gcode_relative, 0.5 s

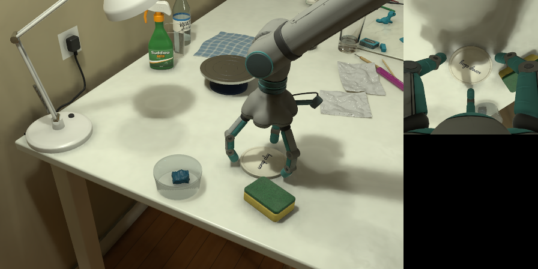R 610 -30 30, 0 0 -100, -5 100 0, 123, tips 0 -72 179, 62 35 179, -62 36 179. Camera 364 723 660, 39 -70 -59, -87 -48 0

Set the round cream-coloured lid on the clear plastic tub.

G91 G1 X0.4 Y0.0 Z-12.0 A0.0 B0.0 C0.0 S122.7
M100 (thumb) 0.0 2.7 0.0
M100 (index) -1.9 -1.2 0.0
M100 (middle) 2.3 -1.7 -0.1
